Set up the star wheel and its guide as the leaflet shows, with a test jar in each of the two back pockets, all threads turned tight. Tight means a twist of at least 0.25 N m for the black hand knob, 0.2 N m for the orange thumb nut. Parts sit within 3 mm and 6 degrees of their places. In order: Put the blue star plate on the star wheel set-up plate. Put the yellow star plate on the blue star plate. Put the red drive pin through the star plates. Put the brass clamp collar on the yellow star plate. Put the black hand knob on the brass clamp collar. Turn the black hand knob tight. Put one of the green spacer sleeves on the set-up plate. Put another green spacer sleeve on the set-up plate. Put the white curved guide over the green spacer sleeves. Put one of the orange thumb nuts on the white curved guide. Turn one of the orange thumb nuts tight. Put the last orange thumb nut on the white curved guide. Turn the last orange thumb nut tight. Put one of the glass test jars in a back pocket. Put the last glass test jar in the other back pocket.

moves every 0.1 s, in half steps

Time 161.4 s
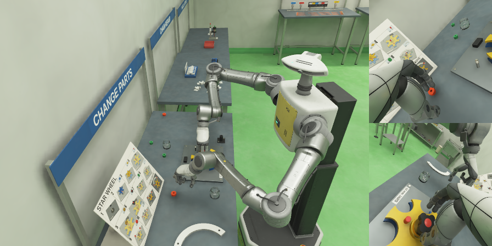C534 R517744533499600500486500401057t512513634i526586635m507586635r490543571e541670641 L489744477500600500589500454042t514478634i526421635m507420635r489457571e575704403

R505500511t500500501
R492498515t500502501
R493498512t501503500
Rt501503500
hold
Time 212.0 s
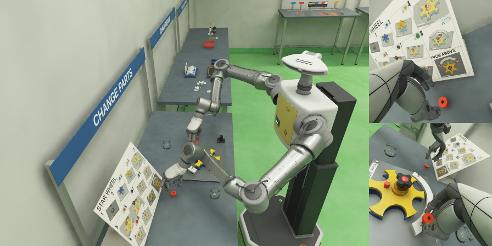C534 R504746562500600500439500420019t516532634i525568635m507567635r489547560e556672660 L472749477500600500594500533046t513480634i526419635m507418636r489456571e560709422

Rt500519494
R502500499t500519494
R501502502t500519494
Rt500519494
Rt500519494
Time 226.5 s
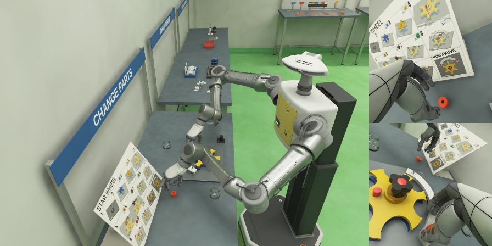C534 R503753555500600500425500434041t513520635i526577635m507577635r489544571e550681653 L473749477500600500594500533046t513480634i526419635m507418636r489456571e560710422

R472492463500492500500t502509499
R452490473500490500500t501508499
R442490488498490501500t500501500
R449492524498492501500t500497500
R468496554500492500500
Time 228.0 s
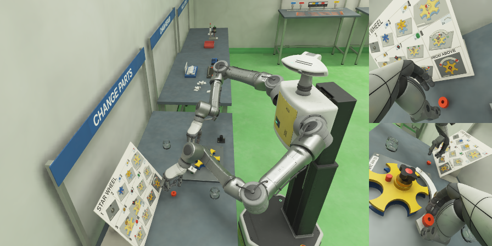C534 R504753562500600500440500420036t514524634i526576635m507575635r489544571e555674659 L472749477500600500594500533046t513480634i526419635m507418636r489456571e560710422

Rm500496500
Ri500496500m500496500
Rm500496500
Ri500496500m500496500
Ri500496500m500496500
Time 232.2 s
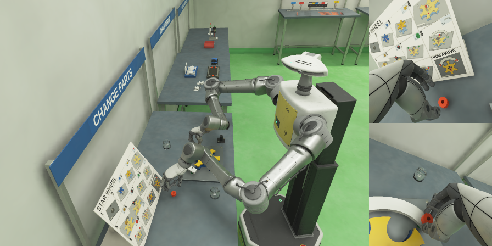C534 R504753562499600499431500573018t516532633i527566635m509566635r489546560e537692630 L472749477500600500594500533046t513480634i526419635m507418636r489456571e560710422

R503500495499546498500t505536484e476464455
R503500497501556498500t505536484m496479489e472448450
R506498498501554498500t505536484m496478489e475450451
R506498498499544498500t505536484i496482493e483462463
R506498498499526498500t505535484i496481492
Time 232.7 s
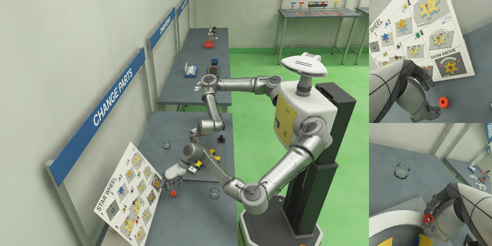C534 R504753561499600500466500594016t516533633i527565635m503566635r489546560e532681621 L472750477500600500594500533046t513480634i526419635m507418636r489456571e559710422

Rt505535484
Rt505534484
Rt504534484
Rt503526490i496486494m502483492
Rt501509498i498495499m501494498
Rt500499500i499500500m499500500
Ri500501500m499500500
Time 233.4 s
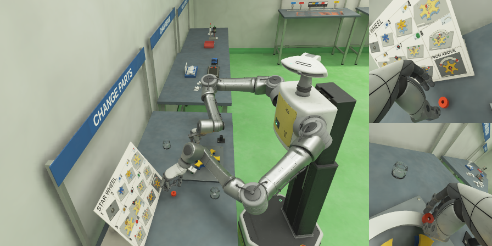C534 R504753561499600500467500595019t516532633i528567635m503567636r489546560e531680620 L472749477500600500594500533046t513480634i526419635m507418636r489456571e559710422

R504500501t500499499m500500499
Ri500500499m500500499
Rt500497500i499502500m500502500
Rt499494501i499507500m501507500r500499503
Rt499493501i498510500m502509500r500498506
Rt499496501i498508500m503507500r500498508
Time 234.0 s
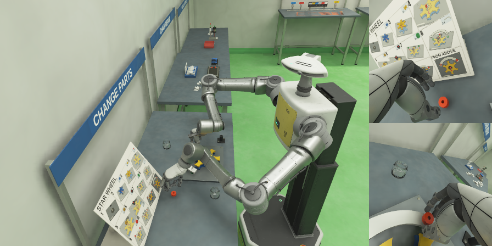C534 R504753561500600500468500595031t515527633i527574635m504574635r489545563e531680620 L472749477500600500594500533046t513480634i526419635m507418636r489456571e559710422

Ri498503500r500498507
Rt500499501m502500500r500499505
R501498502
R497500509t500498501i500499500e501494502
R490500516500498500500r500500501e500482506
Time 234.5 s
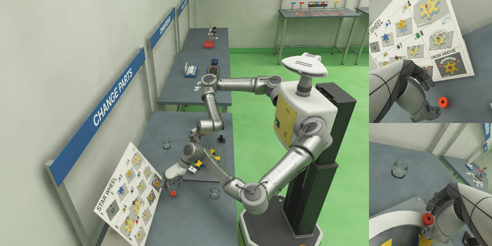C534 R504753562500600500468500595036t514525634i525577635m507577635r489543571e531680620 L472749477500600500594500533046t513480634i526419635m507418636r489456571e559710422

R481500512500484500500e501470504
R474498504500470500500e499474502
R469494501501464502500t501503499
R471500507500462500500t501505499
R467494516500462500500t501506499
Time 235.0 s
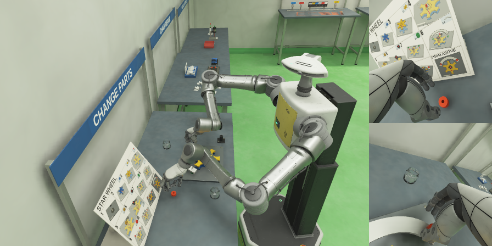C534 R497753563500600500446500584040t514521635i526577635m507577635r489543571e532674623 L472749477500600500594500533046t513480634i526419635m507418636r489456571e559710422

R466492525501462502500t501507499
R472492540499462502500t501506499
R486492550498462501500t500501500e532496570
R515494548498462501500t500498500
R539496532498462501500
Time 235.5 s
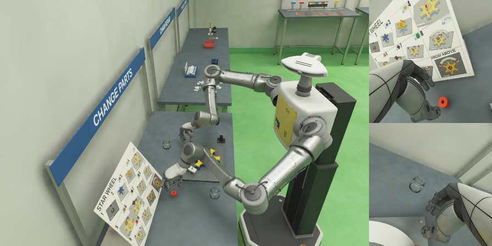C534 R492752573500600500421500561034t515527634i526577635m507577635r489543571e539671637 L472749477500600500594500533046t513480634i526419635m507418636r489456571e559710422

R554500505500462500500
R554500477500464500500
R536504453500464500500
R514508443500464500500
R503508449500462500500e489504485
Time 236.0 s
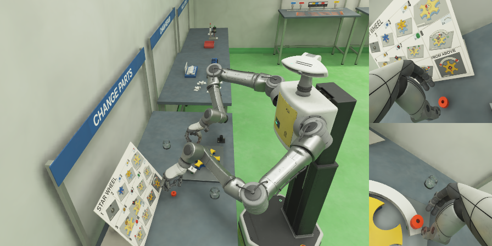C534 R502753567500600500405500532035t514525634i526577635m507577635r489543571e541673641 L472749477500600500594500533046t513480634i526419635m507418636r489456571e559710422

R500502458498462501500e496498493
R496498466498464501500t500502500e498494494
R491498469498464501500
R485496471498462501500t501504500
R480496475500464500500t501505500
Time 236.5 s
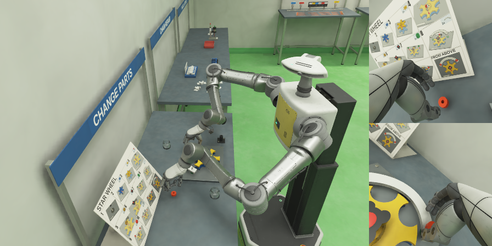C534 R500754557500600500400500498039t514521634i526577635m507576635r489543571e541671641 L472749477500600500594500533046t513480634i526419635m507418636r489456571e559711422

R472496477500464500500t501506500
R469494480498466501500t501507499
R478494488498478501500t501503500
R493494496t500499500
hold
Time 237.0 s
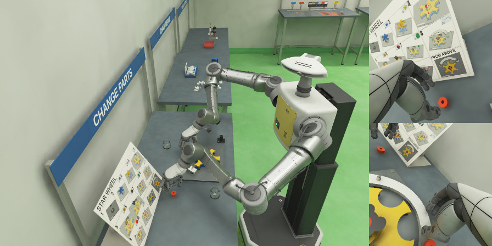C534 R494753553500600500403500475033t515527634i526577635m507576635r489543571e541670641 L472749477500600500594500533046t513480634i526419635m507418636r489456571e559711422

Rt500498500
R499498502500498500500 Le501492504
R478496505500484500500t500499500
R460494512500472500500
R468498533500464500500
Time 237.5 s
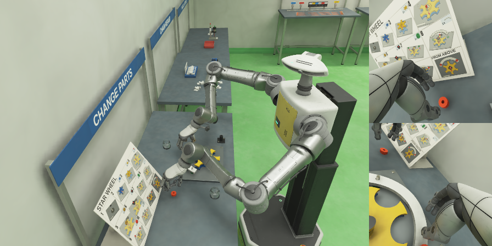C534 R490752554500600500406500466035t514525634i526577635m507576635r489543571e541668642 L472749477500600500594500533046t513480634i526419635m507418636r489456571e560710422

R490496549498462501500
R524496551498462501500
R547498538498464501500e533478540
R557504510500464500500
R556510485500462500500
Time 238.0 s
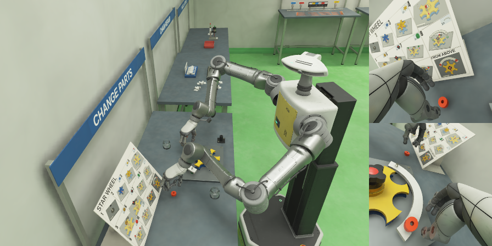C534 R495752564500600500423499436035t514525634i526577635m507576635r489543571e550663652 L473749477500600500594500533046t513480634i526419635m507418636r489456571e560710422

R549508475500462500500
R536502481500466500500
R525496494499478498500
R517496509i500499500m500498500
R510496512i500496500m500495500
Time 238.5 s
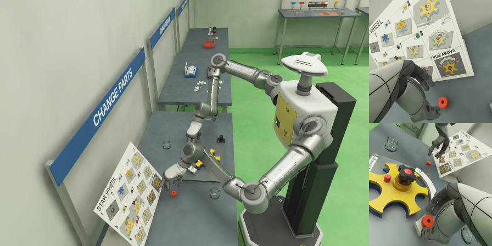C534 R503753561500600500440500420036t514524634i526576635m507576635r489543571e550660653 L472749477500600500594500533046t513480634i526419635m507418636r489456571e559710422

Rm500495500
Ri500496500m500495500
Ri500496500m500495500
Ri500496500m500495500
Ri500496500m500495500
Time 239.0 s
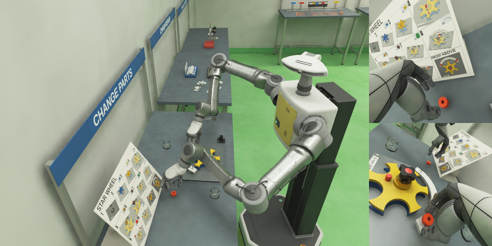C534 R504753562500600500440500420028t514525634i526570635m507569636r489543571e551660653 L472749477500600500594500533046t513480634i526419635m507418636r489456571e560710422

Rt500499500i500496500m500499500
Ri500496500
Rt500505500i500499500m500497499
Rt502518496i499493498m500490496r500501498
Rt503532490i498486495m499484493r500500497
Rt504538483i497481492m499479489r500500497
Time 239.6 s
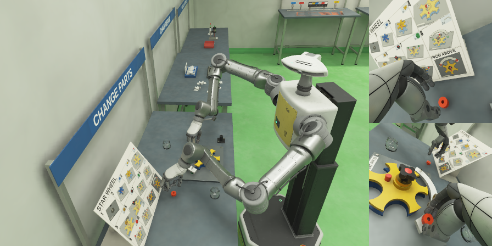C534 R504753562500600500440500420018t516532633i526566635m507566635r489544569e551660653 L472749477500600500594500533046t513480634i526419635m507418636r489456571e560710422

Rt504536484r500500497
R504498499500502500500t504537484i496480492m498478490r500500497
R506498498500514500500t504537484m497478489r500500497
R506498500500528500500t504537483r500501497
R504498499500546500500t504537483i496479491m503484491r500501497
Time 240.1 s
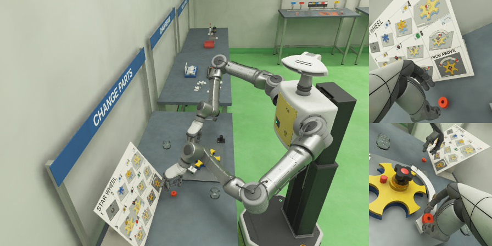C534 R504753562500600500430500429014t516533633i527567635m500560634r489544565e552663654 L472749477500600500594500533046t513480634i526419635m507418636r489456571e560710422

R504498499500560500500t504536483i496478491m505486492r500501497e492542494
R504498499500566500500t503536484i495478491m505485492r500501497
R505500496500566500500t503535484
R506500494500566500500t503536484r500501498e469528468
R510500491500566500500t503536483m498483491r500501499e462524457
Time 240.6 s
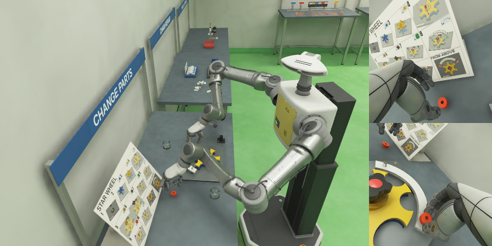C534 R503753563499600500402499478016t516533633i527567635m509563635r489546561e549671652 L472749478500600499594500533046t513480634i526419635m507418636r489456571e559710422

R510500491499566498500t503536483m497483491r500501499e462522451
R509500487499564498500t504536484i495479492m497483491e460524443
R507498483500554500500t504535484m499492495e462518445
R505496482500540500500t504534484m500499499
R502498485502524499500t504533484i496476490m500501501
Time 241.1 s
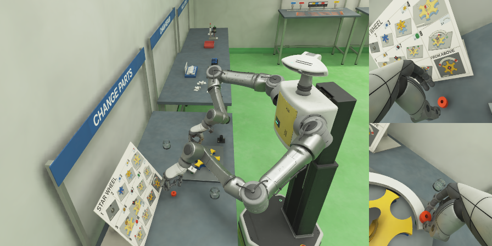C534 R505753564500600499403500524006t516536632i526570636m505546626r489546560e542676642 L473749478500600499594500533046t513480634i526419635m507418636r489456571e560710422

Rt504533484
Rt504533484
R498498486t504533485
Rt502525490i498481493
Rt501509497i499494498
Rt500500499i500501500
Rt500499500m500501500
